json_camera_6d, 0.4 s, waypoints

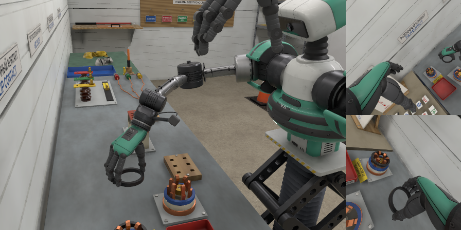R -122 170 819, -3 93 37, -68 26 -69, 76, tips 15 0 126, 21 92 126, 4 91 125, -12 88 122, -28 89 109. L 98 -103 423, -2 92 39, 99 -3 12, 96, tips 15 12 123, 21 -106 124, 4 -106 125, -13 -107 122, -28 -104 102. Base. Camera 591, 2 -92 -39
{"right": {"position": [-0.122, 0.170, 0.819], "rotation": [0.737, 0.271, -0.619, -0.675, 0.259, -0.691], "gripper": 0.076, "thumb": [0.015, 0.000, 0.126], "index": [0.021, 0.092, 0.126], "middle": [0.004, 0.091, 0.125], "ring": [-0.012, 0.088, 0.122], "little": [-0.028, 0.089, 0.109]}, "left": {"position": [0.098, -0.103, 0.423], "rotation": [-0.118, -0.394, 0.912, 0.993, -0.028, 0.117], "gripper": 0.096, "thumb": [0.015, 0.012, 0.123], "index": [0.021, -0.106, 0.124], "middle": [0.004, -0.106, 0.125], "ring": [-0.013, -0.107, 0.122], "little": [-0.028, -0.104, 0.102]}, "base": [0.000, 0.000, 0.000]}

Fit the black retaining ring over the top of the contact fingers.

{"right": {"position": [-0.006, 0.155, 0.816], "rotation": [0.737, 0.271, -0.619, -0.675, 0.263, -0.689], "gripper": 0.061, "thumb": [0.015, 0.010, 0.127], "index": [0.021, 0.087, 0.127], "middle": [0.004, 0.086, 0.125], "ring": [-0.012, 0.088, 0.122], "little": [-0.028, 0.091, 0.109]}, "left": {"position": [0.098, -0.104, 0.423], "rotation": [-0.118, -0.393, 0.912, 0.993, -0.028, 0.117], "gripper": 0.096, "thumb": [0.015, 0.012, 0.123], "index": [0.021, -0.106, 0.124], "middle": [0.004, -0.106, 0.125], "ring": [-0.013, -0.107, 0.122], "little": [-0.028, -0.104, 0.102]}, "base": [0.000, 0.000, 0.000]}
